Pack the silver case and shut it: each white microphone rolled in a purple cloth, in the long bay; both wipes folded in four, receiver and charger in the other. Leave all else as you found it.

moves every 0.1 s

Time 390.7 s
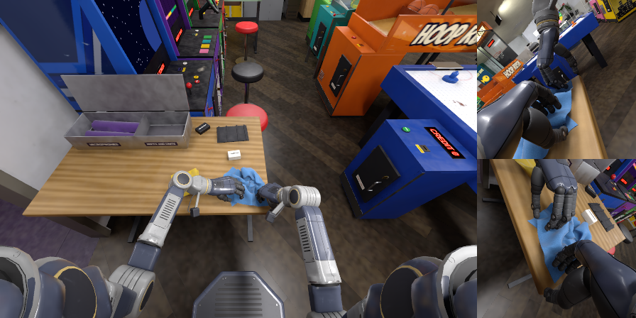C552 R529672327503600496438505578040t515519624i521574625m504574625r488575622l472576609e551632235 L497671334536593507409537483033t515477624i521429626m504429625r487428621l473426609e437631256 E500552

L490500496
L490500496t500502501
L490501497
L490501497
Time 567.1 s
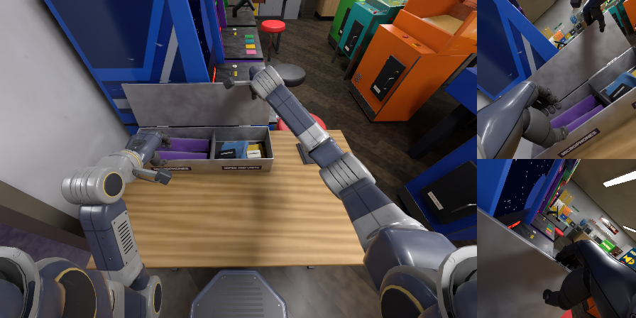C552 R516596411500589545499455589041t515519625i521574626m504575625r487575622l472575609e566592310 L447604338504591542492542410032t515477625i521429625m504430625r488430622l473427609e444632250 E500552

R501500498t500511500i500489500m500489500r500489500l500494500
R501499498501500500500t500503500m500495500r500495500l500501500
R501500497t500503500m500497500r500497500
Rt500502499i500497499l500499500
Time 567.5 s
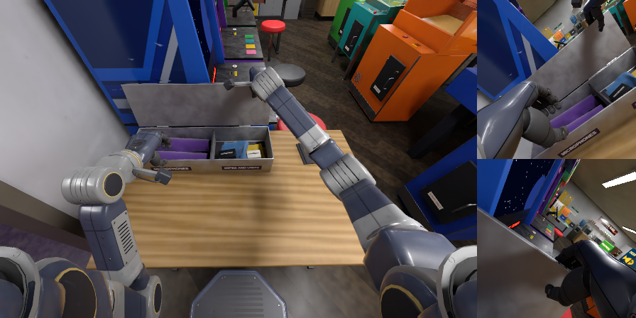C552 R516596411500589546499454589027t515525625i521567626m504567625r487567622l473575609e566593309 L447604338504591542492542410032t515477625i521429625m504430625r488430622l473427609e444632250 E500552

R500500498t500507498i500495498m500497499r500497500l500499500
R500500498t500501500i500500499m500499500r501500500l500496500
Ri500502501l500496500
Rt500498501r500501500
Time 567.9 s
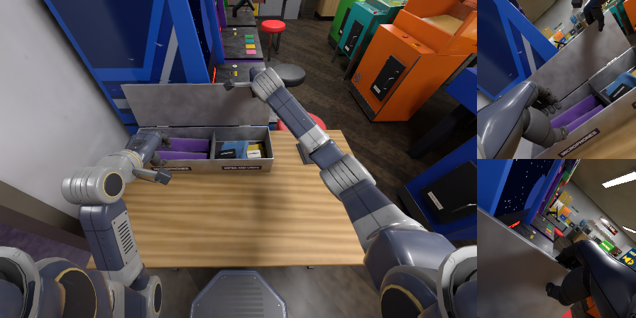C552 R516597410500589546499454589024t515527624i521566625m504566625r488567622l473571609e566593309 L447604338504591542492542410032t515477625i521429625m504430625r488430622l473427609e444632250 E500552

R500499498l500496500
hold
Rl500497500
hold
hold
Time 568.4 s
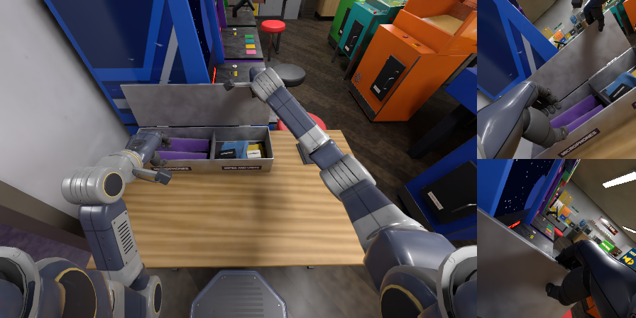C552 R516597410500589546499454589024t515527624i521567626m504566625r487567622l472568609e566593309 L447604338504591542492542410032t515477625i521429625m504430625r488430622l473427609e444632250 E500552

R500499496501500500500
R500498493502500500500
R501498490503500500500
R501499488503500500500e507506495
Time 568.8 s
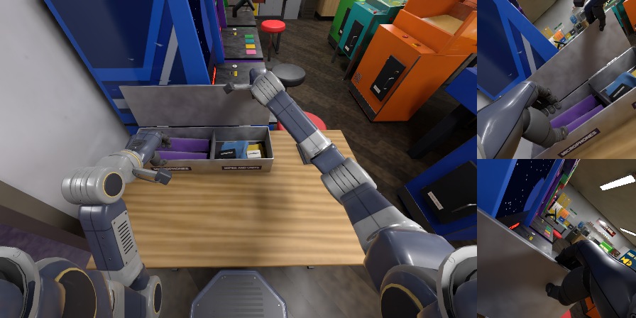C552 R516596407500587549499451587024t515527624i521567626m504566625r487567622l472568609e567595308 L447604338504591542492542410032t515477625i521429625m504430625r488430622l473427609e444632250 E500552

R501500487503500500500l500501500
R501499487503500500500
R501500487503500500500
R500500487504500500500
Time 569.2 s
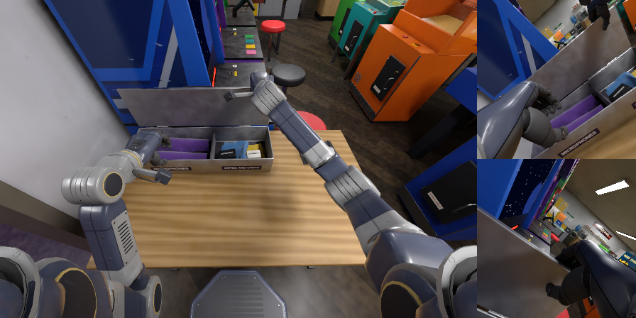C552 R516596402500585553499447585024t515527624i521567626m504566625r487567622l472569609e570599305 L447604338504591542492542410032t515477625i521429625m504430625r488430622l473427609e444632250 E500552

R500501487504500500500
R500501488503500500500
R500502488503500500500
R500503487503500500500
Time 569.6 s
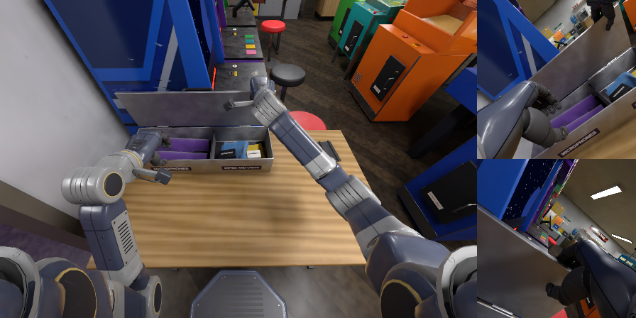C552 R516597397500582557499443582024t515527624i521567626m504566625r487567622l472569609e572604301 L447604339504591542492542410032t515477625i521429625m504430625r488430622l473427609e444632250 E500552

R501503487503500500500
R501503488503500500500
R500503488504500500500
R500503488504500500500
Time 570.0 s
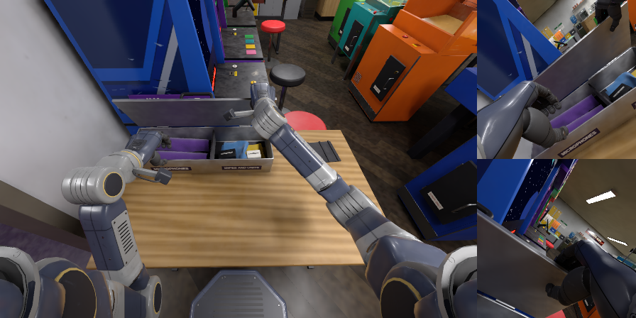C552 R516599393499579562499438579025t515527624i521567626m504566625r487567622l472569609e572608296 L447604339504591542492542410032t515477625i521429625m504430625r488430622l473427609e443632250 E500552

R500503489503500500500
R500503491502500500500e503505493
R500503493502500500500t500501500e503503495
R500502495
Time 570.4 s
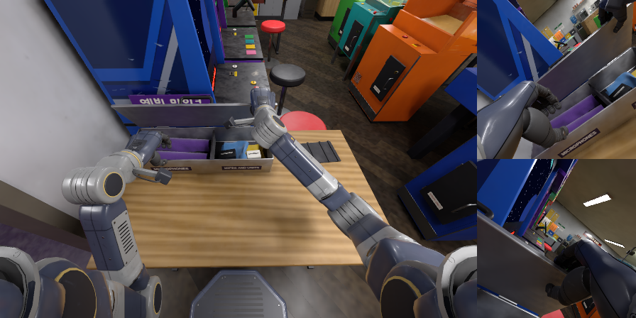C552 R516600389500577564499436577025t515526624i521567626m504566625r487567622l472569609e574612293 L447604339504591542492542410032t515477625i521429625m504430625r488430622l473427609e444632250 E500552

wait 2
Rt500502500
hold
Lt500503500i500497500m500497500r500496500l500497500
R501500498501500500500 L501497501500499500500t500505500i500495500m500495500r500494500l500495500
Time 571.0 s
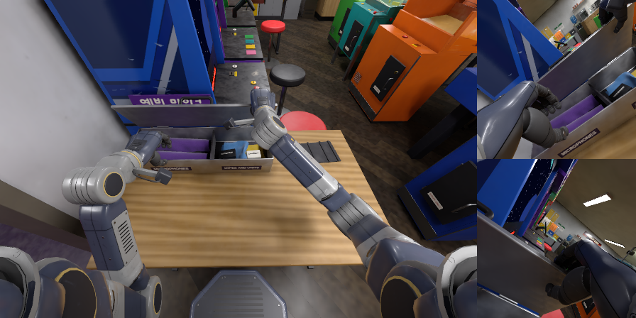C552 R516600389500577564499436577025t515527625i521567626m504566625r487567622l472569609e574612292 L447604339504591542493542410035t515478625i521428625m504428626r488428622l473426609e444632250 E500552

R501501496t500502499 L503494502499499500500i500496500
R500502494502500500500 L504492504
R500503493 L506490506498500500500
R500503493502500501500 L506489507498499500500
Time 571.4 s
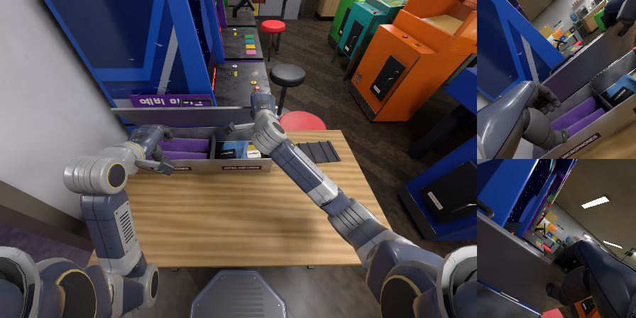C552 R516601387499575566499434575024t515527624i521567626m504566625r487567622l472569609e574614290 L449601341503592540493540409042t515481625i521425625m504425626r488424622l473423609e440631257 E500552

R500503493502500501500 L506489507498499501500e486492525
R500503493502500500500 L506490507498499500500
R500503493502500500500 L506490507498499500500
R500503493502500500500 L507491508498500500500
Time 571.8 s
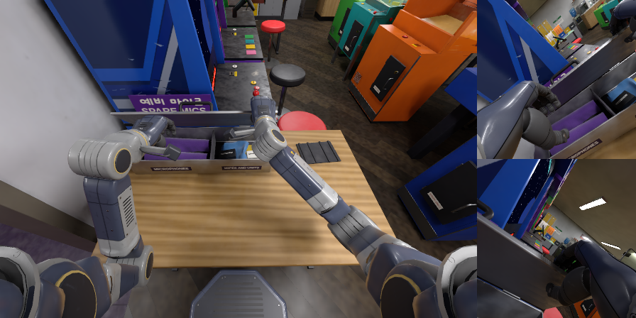C552 R516603385499573568499432573024t515527624i521567626m504566625r487567622l472569609e574617286 L451597344502593538495538407042t515481625i521425625m504425626r488424622l473423609e435628268 E500552

R500503493502500500500t501502500 L507491508498499500500
R500504493503500500500 L507491508498499500500
R501504494t501502500 L507492507498499500500
R500504494502500500500 L506492508498499500500
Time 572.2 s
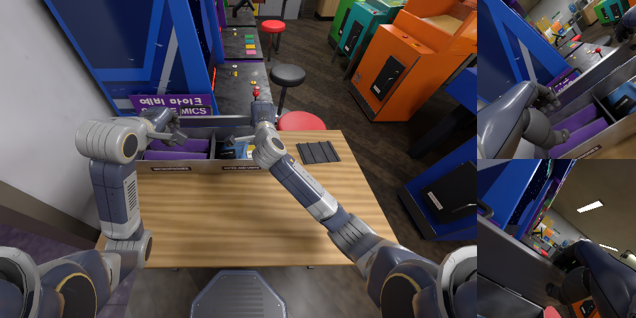C552 R516605382499571571499429571024t515527624i521567626m504566625r487567622l472569609e573620282 L454593348502594534496534406042t515481625i521425625m504425626r488424622l473423609e433624277 E500552

R500504494502500500500 L507492509498500500500
R500505494502500500500 L508493509497500500500
R500505494502500500500 L508493509497499500500
R500504494502500500500 L508492509497499500500
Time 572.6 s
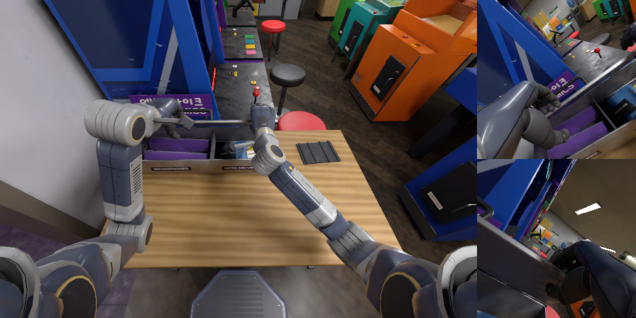C552 R516607380499569573499427569024t515527624i521567626m504566625r487567622l472569609e573622278 L457590353501595530497530405042t515481625i521425625m504425626r488424622l473423609e433619285 E500552

R501504494502500500500 L508492509497499501500
R500505494503500500500 L508493509497499500500
R500505494 L509494509497499500500
R500505495502500500500 L508495510497499500500
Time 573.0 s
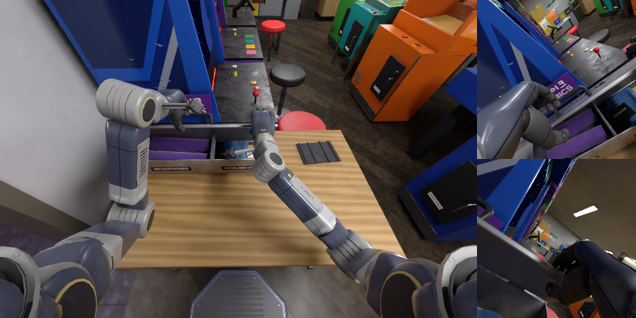C552 R516609378499567575499425567024t515527624i521567626m504566625r487567622l472569609e572625273 L460588357501597525498525403042t515481625i521425625m504425626r488424622l473423609e434613293 E500552

R500505495502500500500 L508496510497500500500
R501505495502500500500 L507497510497500500500
R500505495502500500500e500503493 L506498509497499500500
R500505495503500500500e500503493 L505499510497499500500
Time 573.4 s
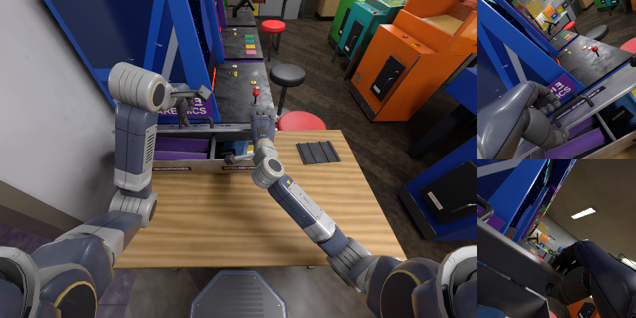C552 R516612376499564577499423564025t515527624i521567626m504566625r487567622l472569609e571626269 L464587362500598520499520402042t515481625i521425625m504425626r488424622l473423609e436609298 E500552

R501506495 L505500511497499500500
R500505495502500500500 L505502511497500500500
R500505496502501500500t500503500 L504504510497500500500
R501506496502501500500 L504505511497499500500
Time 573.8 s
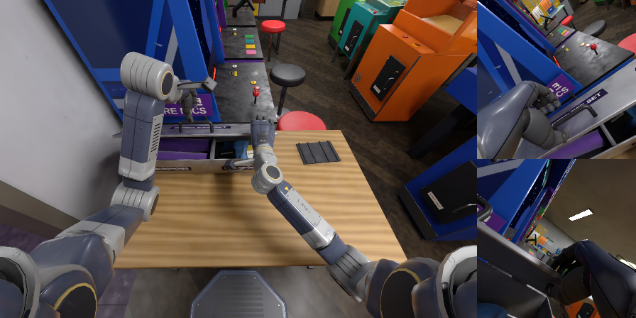C552 R516614374500561579500421561025t515527625i521567626m504566625r487567622l472569609e570628265 L466588367500599514500514401042t515481625i521425625m504425626r488424622l473423609e437606301 E500552

R500506496502500500500 L504506511497499500500
R500505496502500500500 L503506510497500500500
R500504496502500500500 L502506508497500500500
R500503497t500504499 L502505506498499500500
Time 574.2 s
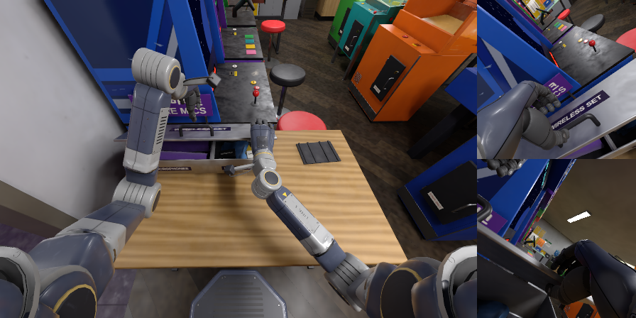C552 R516616373500559581500419559025t515527625i521567626m504566625r487567622l472569609e569629260 L467591371500600509500509400042t515481625i521425625m504425626r488424622l473423609e438604302 E500552

R500502498501500500500 L501503504
L501501501500500500500
Rt500503499
L500499499
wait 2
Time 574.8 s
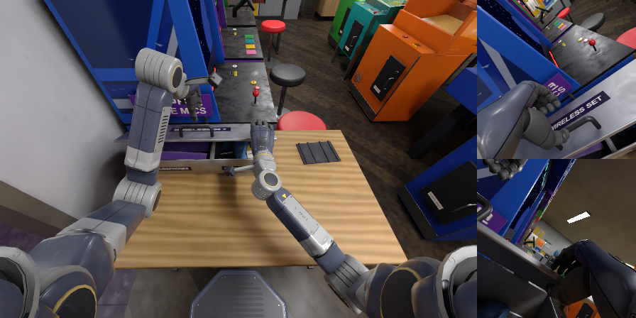C552 R516617373500559581500419559024t515527624i521567626m504566625r487567622l472569609e568630259 L467592372500600509501509400042t515481625i521425625m504425626r488424622l473423609e439604302 E500552

hold
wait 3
Rt500504499 L500502498
L500506498
L500511498
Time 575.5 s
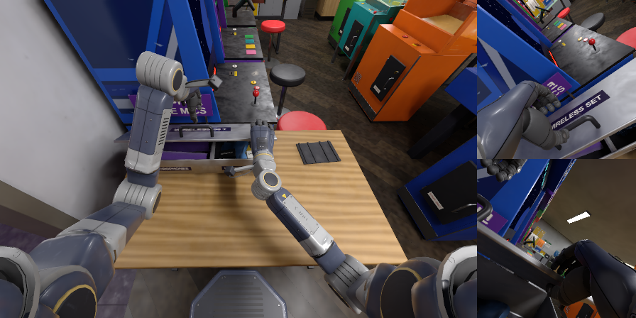C552 R516617373500559581500419559024t515527624i521567626m504566625r487567622l472569609e568630259 L467594372500600509501509400042t515481625i521425625m504425626r488424622l473423609e439605302 E500552

L500514498
L500516498499500500500
L500516498
L500516498
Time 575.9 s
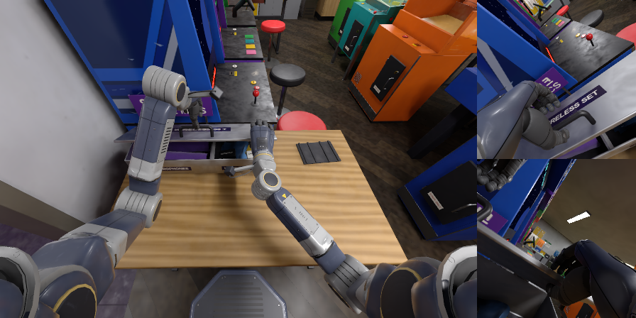C552 R516617373500559581500419559024t515527624i521567626m504566625r487567622l472569609e568630259 L467601371500600508501508400042t515481625i521425625m504425626r488424622l473423609e439609298 E500552

L500515498
L499513498
L500511498
L500509499
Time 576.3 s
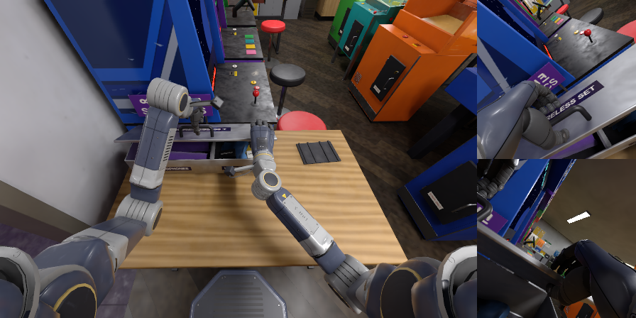C552 R516617373500559581500419559024t515527624i521567626m504566625r487567622l472569609e568630259 L467607371500600508501508400042t515481625i521425625m504425626r488424622l473423609e439613294 E500552

L500506499
hold
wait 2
Lt500493500i500505500m500505500r500505500l500504500
hold
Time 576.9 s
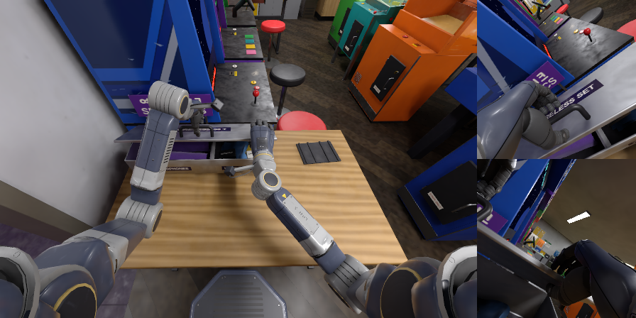C552 R516617373500559581500419559024t515527624i521567626m504566625r487567622l472569609e568630260 L467608371500600508501508400039t515480625i521426625m504426626r488425622l473423609e439614293 E500552

Lt500493500i500505500m500505500r500506500l500504500
Lt500494500i500505500m500506500r500506500l500504500
Lt500495500i500505500m500505500r500506500l500504500
Lt500495500i500505500m500506500r500506500l500504500
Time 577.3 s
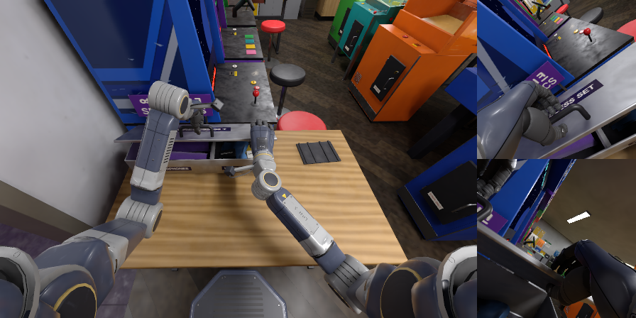C552 R516617373500559581500419559024t515527624i521567626m504566625r487567622l472569609e568630260 L467608371500600508501508400023t515472625i521433625m504433626r488433622l473429609e439614293 E500552

Lt500495500i500505500m500506500r500506500l500505500
Rt501504500 Lt500495500i500505500m500506500r500506500l500505500
Lt500495500i500505500m500506500r500506500l500505500
Lt500494500i500505500m500506500r500506500l500506500
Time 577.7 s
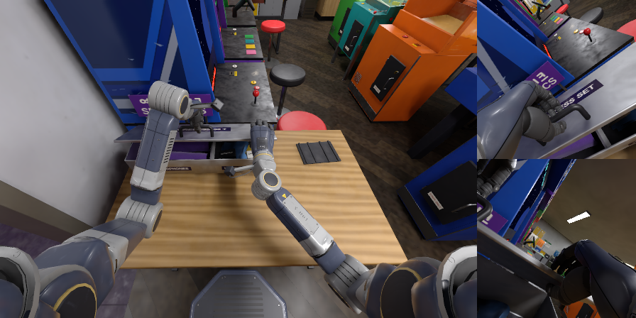C552 R516617373500559581500419559024t515527625i521567626m504566625r487567622l472569609e568630260 L467608371500600508501508400011t515466625i521439625m504440626r488440622l472435610e439614293 E500552

Lt500494500i500505500m500506500r500503500l500506500
Rt501505499 Lt500499499i500505500m500500499r500500499l500506500
Lt500493498i500502499m500503498r500503499l500508500
Lt501485495i500505498m500505498r500503499
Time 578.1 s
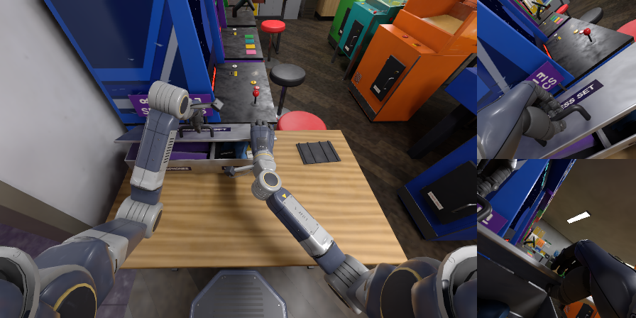C552 R516617373500559581500419559024t515527625i521567626m504566625r487567622l472569609e568630259 L467608371500600508501508400008t515465625i521442626m504442626r488441622l472443610e439614293 E500552

Lt502478492i499509496m500508497r500503499
Lt502476491i499511496m501508497r500504498
Rt500505499 Lm501508496r501505498
Rt500505498
Lr501504498
Ll500501499
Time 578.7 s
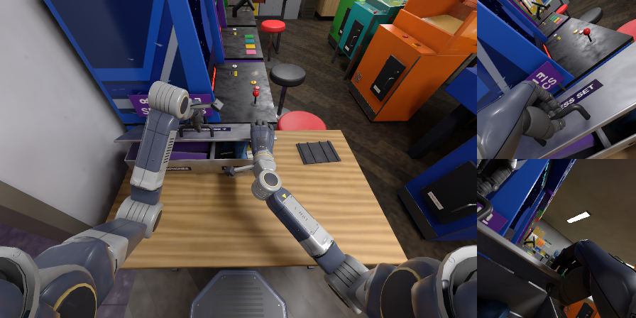C552 R516617373500559581500419559024t515528624i521567626m504566625r487567622l472569609e568630259 L467608371500600508500508400005t515462625i521443625m504443626r488442622l472447610e439614293 E500552

Rt500504499
R501500497
R501501494 Lr500503499l501501500
R500500489
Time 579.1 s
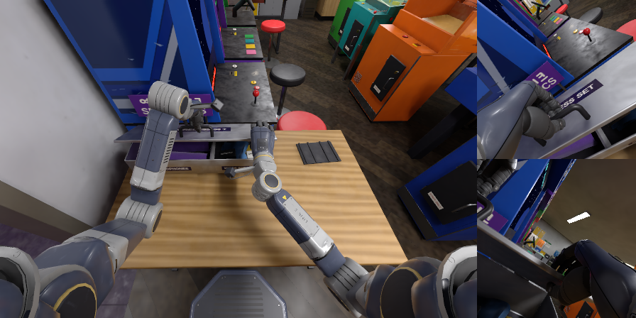C552 R516617371500559581499419559022t515530624i521567626m504566625r487567622l472569609e568630258 L467608371500600508500508400005t515462625i521443625m504443626r488442622l472447609e439614293 E500552

R500497485t500502500
R500494482t500499501
R501493481t500497501 L500499499
R500492481t500497501
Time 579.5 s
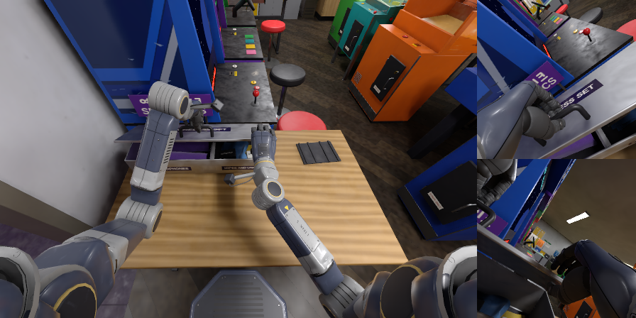C552 R516615364500559581500419559022t515529624i521567626m504566625r487567622l472569609e563632249 L467608371500600508500508400005t515463625i521443625m504443626r488442622l472447609e439614293 E500552

R500492482
R501492482
R501492482t500499500
R501492483
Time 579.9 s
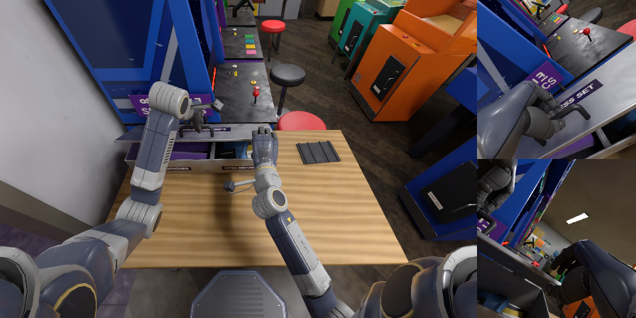C552 R517612357500559581500419559024t515528625i521567626m504566625r487567622l472569609e554632237 L467608371500600508500508400005t515463625i521443625m504443626r488442622l472447609e439614293 E500552

R502492483498500500500e479496478
R504492483496500500500
R505492483496500500500
R506493484497500500500
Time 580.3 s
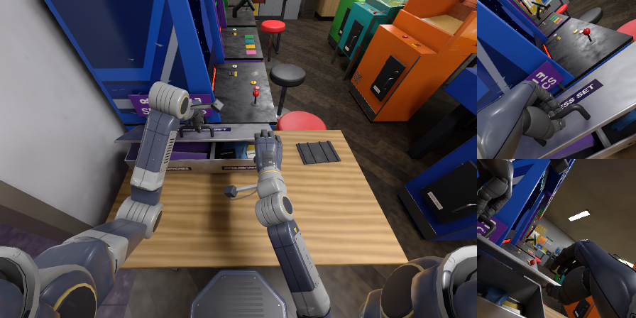C552 R518609350500563578499422563024t515527625i521567626m504566625r487567622l472569609e547631228 L467608371500600508500508400005t515463625i521443625m504443626r488442622l472447609e439614293 E500552

R509493484497500500500
R511493484496500500500
R512494484496500500500
R512494486497500500500
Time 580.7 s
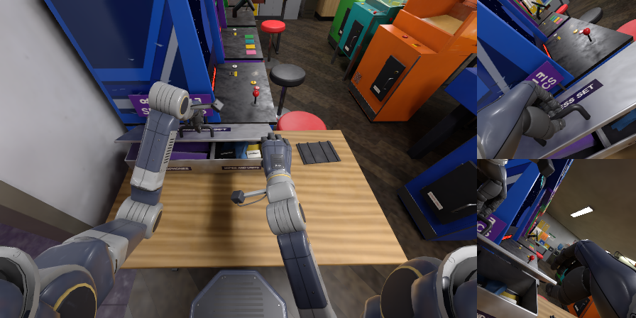C552 R523606343500567574499426567024t515527625i521567626m504566625r487567622l472569609e544629222 L467608371500600508500508400005t515463625i521443625m504443626r488442622l472447609e439614293 E500552

R511495487497500500500 Lt503478491l499501500
R509495490497500500500
R507496492
R505498495
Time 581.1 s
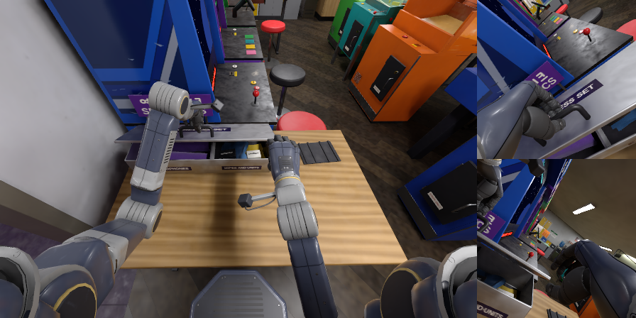C552 R526604339500569572499428569024t515527625i521567626m504566625r487567622l472569609e544628219 L467608371500600508500508400005t515463625i521443625m504443626r488442622l472447610e439614293 E500552

hold
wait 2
L500500498
L500501496502499500500
L500503495504499500500
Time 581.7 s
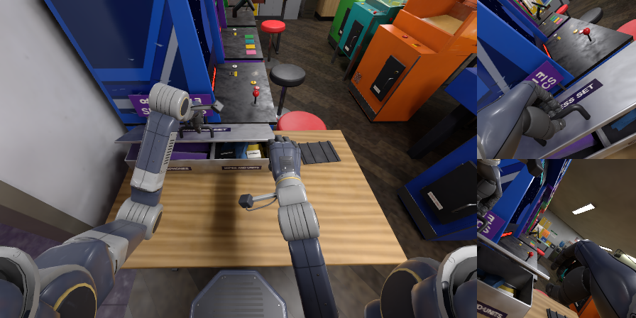C552 R527604339500569572499428569024t515527625i521567626m504566625r487567622l472569609e544627218 L467609371500600509500509400005t515463625i521443625m504443626r488442622l472447610e439615292 E500552

L500504494504500500500
L500505494504500499500
L500505495505499499500
L500505495505499500500e497508487
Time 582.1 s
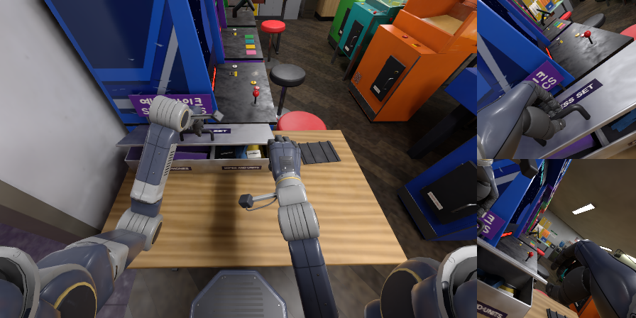C552 R527604339500569572499428569024t515527625i521567626m504566625r487567622l472569609e544627218 L467611369500599516500516401005t515463625i521443625m504443626r488442622l472447610e439619287 E500552

L500506495504500500500
L500506495504500500500
L500506495505499500500
L500506495505499499500t502477491m500507497r500502500l500500499
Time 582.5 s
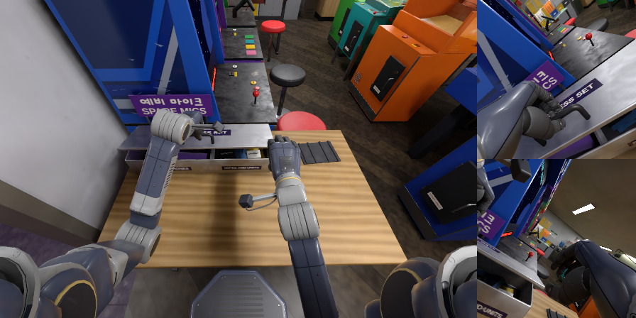C552 R527605339500569572499428569024t515527625i521567626m504566625r487567622l472569609e544627219 L467614368499597523500523403005t515463625i521443625m504444626r488442621l472447610e438623281 E500552

L500506495504500499500
L500506496504500500500
L500507496504499500500r500503499l501502500
L500507496505499500500
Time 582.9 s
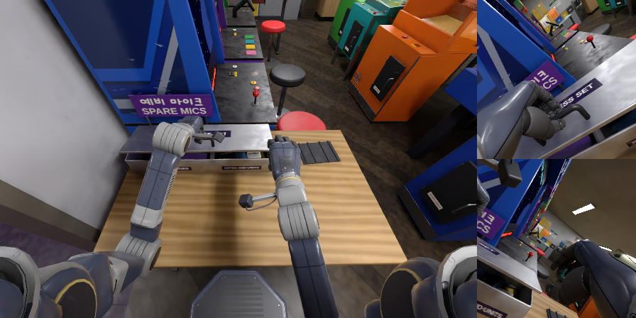C552 R527605339500569572499428569024t515527625i521567626m504566625r487567622l472569609e544628219 L467617366500596529501529404004t515463625i521444625m503444626r487442622l472447609e439626274 E500552

L500507496505500500500
L500507497504500500500
L500506497504500500500
L500507497505500499500
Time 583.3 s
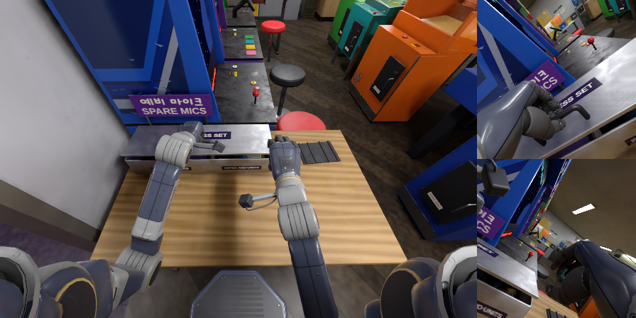C552 R527605339500569572499428569024t515527625i521567626m504566625r487567622l472569609e544628219 L467620365499594535500535406004t515463625i521444625m503444625r487442622l472448609e440629267 E500552

L500507497505499499500
L500506498504499500500
L500505498503500500500
L500504499503500499500
